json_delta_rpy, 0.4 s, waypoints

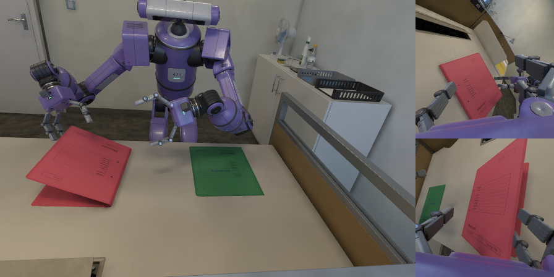R 486 -372 141, 48 49 -73, -2 -83 -56, 128. L 602 -115 237, 24 -93 -28, -32 -34 88, 128. Camera 1353 -28 609, -86 15 -48, 12 99 10

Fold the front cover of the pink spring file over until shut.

{"right": {"position": {"x": -0.7, "y": -19.8, "z": -65.6}, "rotation": {"roll": -4.3, "pitch": 0.2, "yaw": -0.2}}, "left": {"position": {"x": -39.3, "y": 73.1, "z": -57.7}, "rotation": {"roll": 7.2, "pitch": -7.1, "yaw": 0.9}}}
